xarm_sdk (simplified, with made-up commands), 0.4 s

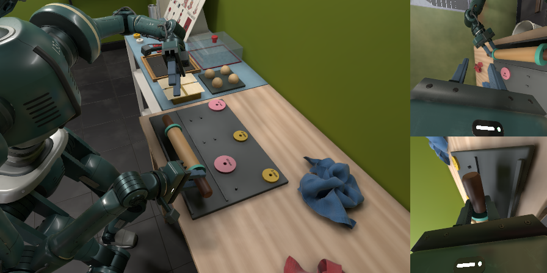R 458 -26 63, 62 60 -51, -42 -29 -86, 29. L 366 158 236, 18 -91 -37, 9 39 -92, 44. Base. Camera 530 -461 655, -9 71 -70, 99 13 1
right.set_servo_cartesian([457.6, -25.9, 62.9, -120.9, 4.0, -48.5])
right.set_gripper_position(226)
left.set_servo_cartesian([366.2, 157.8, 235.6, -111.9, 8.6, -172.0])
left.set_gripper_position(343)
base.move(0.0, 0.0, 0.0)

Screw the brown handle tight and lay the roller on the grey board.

right.set_servo_cartesian([458.0, -25.9, 50.6, -133.9, 6.4, -50.3])
right.set_gripper_position(135)
left.set_servo_cartesian([365.6, 157.6, 235.9, -111.9, 8.6, -172.0])
base.move(0.1, 0.1, 0.0)
